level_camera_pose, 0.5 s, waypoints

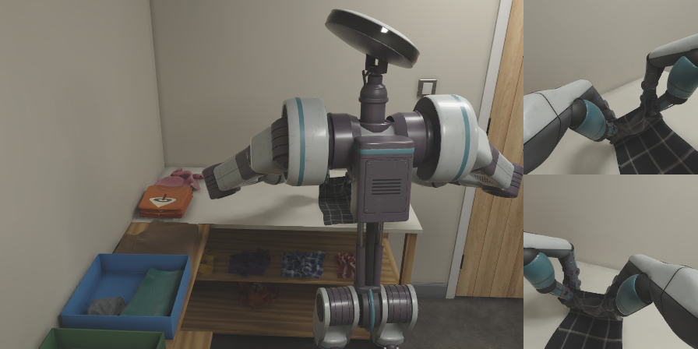R 387 892 1973, -45 86 25, 5 -25 97, 0, tips 20 47 154, 30 63 155, 6 60 154. L 283 895 1973, 22 95 23, -4 24 -97, 0, tips 22 -48 154, 30 -66 156, 5 -60 152. Base. Camera 1815, 0 41 91, 100 0 0
R597723743455586525505475597000t500500500i500500500m500500500 L571724743522595523496524403000t500500500i500500500m500500500 B500500500

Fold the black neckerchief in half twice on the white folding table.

R596722735455583533505465594000t505536484i498476489m500491495 L570722735523592531496533406000t504464484i498526488m501507496
